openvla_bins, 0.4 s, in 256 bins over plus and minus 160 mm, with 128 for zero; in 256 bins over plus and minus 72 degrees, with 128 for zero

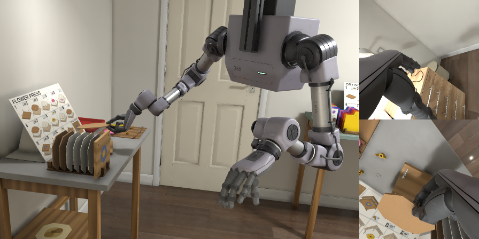R -334 25 1576, -99 12 -1, 12 97 19, 0, tips 15 39 124, 21 53 126, 5 53 125, -12 42 56, -28 40 52. L 155 209 853, -15 99 -1, 83 13 55, 96, tips 15 12 123, 26 -105 124, 5 -106 125, -16 -106 122, -40 -102 103. Base. Camera 606, 6 -96 -28

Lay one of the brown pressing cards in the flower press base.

136 141 127 136 117 124 0 128 128 128 128 128 128 128 128 128 128 128 128 128 128 128 128 128 128 128 128 128 255 128 128 128 128 128 128 128 128 128 128 128 128 128 128 128 128 128 128
